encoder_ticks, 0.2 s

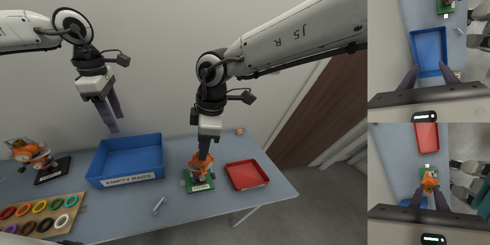R joints 138 -2 -130 94 -35 59 144, 405 16 200, 0 1 -100, -99 -12 0, 33. L joints 138 58 -125 105 -66 92 -26, 419 319 257, 0 0 -100, -91 -41 0, 67. Torso joints 350. Base. Head 13 40. Camera 153 19 529, 75 17 -64, 23 -97 0
3617,2024,566,3117,1653,2725,3689,33,3621,2712,626,3245,1301,3092,1749,67,350,0,0,2048,2198,2504

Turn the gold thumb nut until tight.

3615,2023,569,3115,1646,2731,3672,38,3621,2713,626,3246,1301,3092,1749,67,350,0,0,2048,2198,2504
